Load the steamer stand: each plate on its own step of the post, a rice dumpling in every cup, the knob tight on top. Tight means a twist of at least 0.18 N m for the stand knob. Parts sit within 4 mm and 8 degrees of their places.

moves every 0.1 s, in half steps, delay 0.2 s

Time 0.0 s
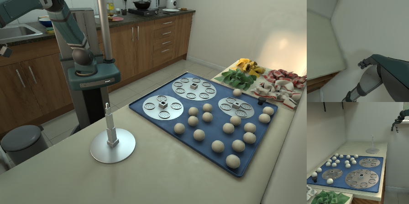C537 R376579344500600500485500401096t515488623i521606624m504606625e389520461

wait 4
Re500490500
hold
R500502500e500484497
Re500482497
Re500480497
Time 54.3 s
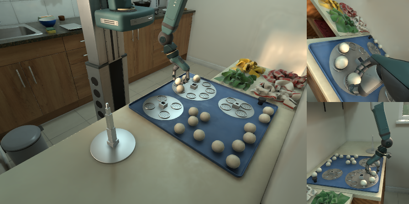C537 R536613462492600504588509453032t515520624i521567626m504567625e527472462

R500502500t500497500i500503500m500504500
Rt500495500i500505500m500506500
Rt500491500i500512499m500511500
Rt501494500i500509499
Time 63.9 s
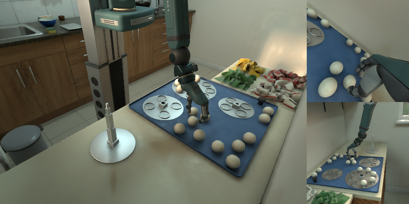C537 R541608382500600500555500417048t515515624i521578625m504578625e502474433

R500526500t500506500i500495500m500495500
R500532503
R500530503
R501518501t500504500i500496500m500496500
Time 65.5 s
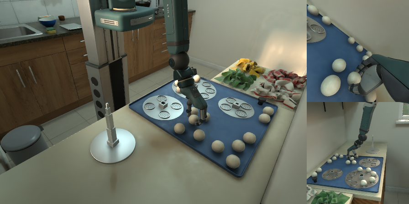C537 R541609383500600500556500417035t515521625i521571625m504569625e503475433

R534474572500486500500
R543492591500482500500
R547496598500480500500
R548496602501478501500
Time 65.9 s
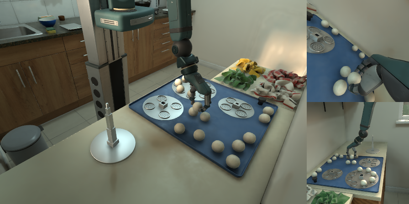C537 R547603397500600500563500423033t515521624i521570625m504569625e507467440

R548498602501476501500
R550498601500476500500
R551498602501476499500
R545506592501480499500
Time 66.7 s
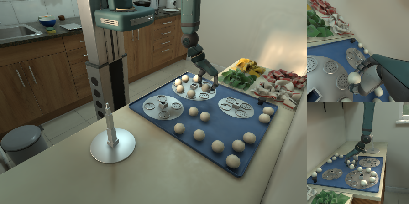C537 R565606434500600500584500445033t515521624i521570625m504568625e522468457

R501514504t499503500i500498500m500498499
hold
hold
hold
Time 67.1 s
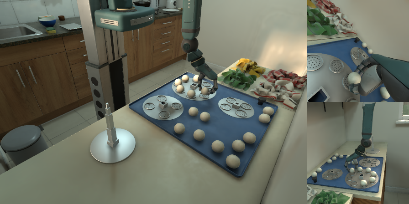C537 R565610435500600500584500446032t515521624i521569625m504568625e524471457

R501506499
R501512499
R500514497
R500512497m500499500
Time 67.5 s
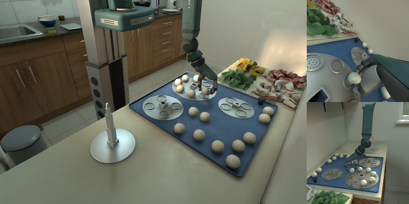C537 R565611435500600500584500446032t515521624i521569625m504568625e525472456

R499508499t500501500i500499500
R500504500t500499500i500501500m500501500
R500502500t500496500i500503500m500503500
Rt500495500i500506500m500506500
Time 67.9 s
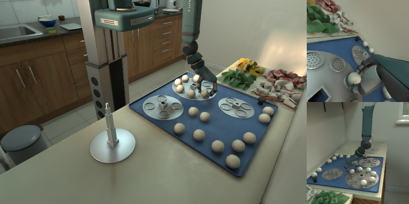C537 R565613434500600500584500446033t514521624i521569625m504568625e525474456

Rt500493500i500508500m500509500
Rt501496500m500508500
Rt501499500
R500498500
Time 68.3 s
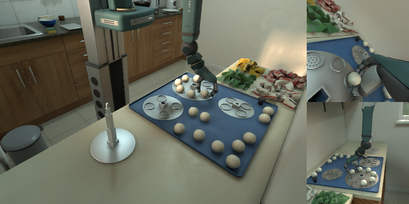C537 R565614434500600500584500446047t514514624i521577625m504576625e525474456

R500486500
R500470497500502500500
R501458486501504499500
R503456470501508499500
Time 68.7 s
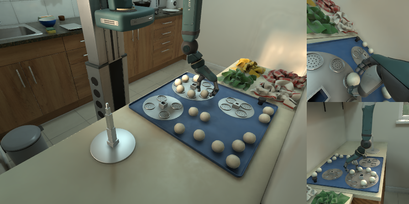C537 R565610434500600500584500446048t515515624i521578625m504579625e524471456

R506472442503512500500
R509490415503518500500
R511498400503520497500
R511500397503520497500
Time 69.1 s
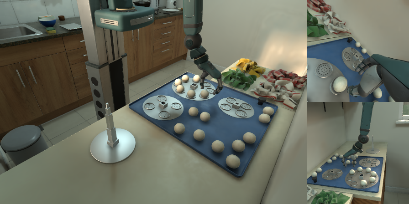C537 R567604422501600502578500438048t515515624i521578625m504579625e519468453

R511500397503520497500
R508500397502520496500
R507500396502518496500
R507500396502518496500
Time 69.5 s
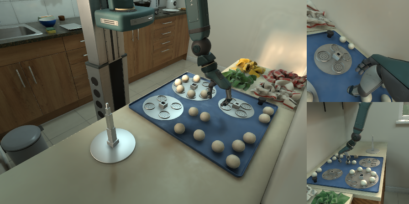C537 R570604400503600504568501427048t515515624i521578625m504579625e516474445

R510498396500516497500
R510498396500516497500
R510500396502516496500
R508502397502514496500
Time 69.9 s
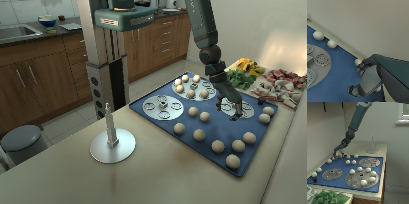C537 R572604378506600505558501418048t515515624i521578625m504579625e513483437

R508506403500512497500
R508512411500510497500
R505516435499508499500
R502514458
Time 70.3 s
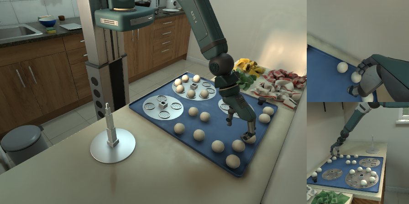C537 R574606357508599506550501413048t515515624i521578625m504579625e511498431

R501508480
hold
R501500501499500499500
R500500500
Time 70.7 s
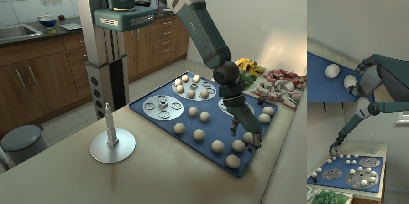C537 R575608351508599506548501412048t515515624i521578625m504579625e510506430

R500502500
R500514500
R501526501t500506500i500495500m500495500
R501532501
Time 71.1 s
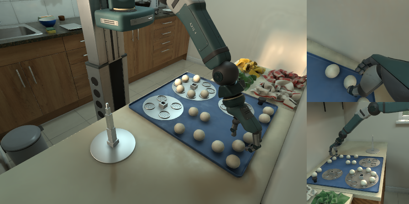C537 R575609351509599505548500412048t515515624i521578625m504579625e510507430

R500528500t500506500i500495500
R499518501t500505500i500495500m500495500
R500506500t500499500i500495500m500495500
Ri501500500
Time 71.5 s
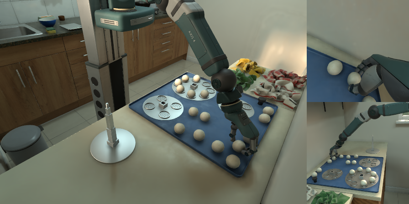C537 R575614351509599505548500412038t515520625i521573625m504573625e510512430

R499502499t500501500i500499500m500501500
Rt500507499i500498499m500501500
hold
R500498500t500505499m500499499
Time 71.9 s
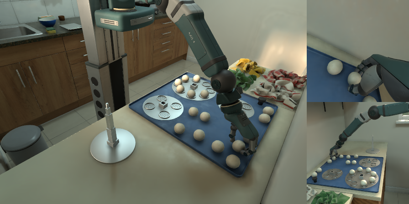C537 R575615351509599505548500412037t515520625i521572625m504572625e510513430

R501484501i500496500
R500472506m500498500
R500472527500498500500
R501478554500496500500
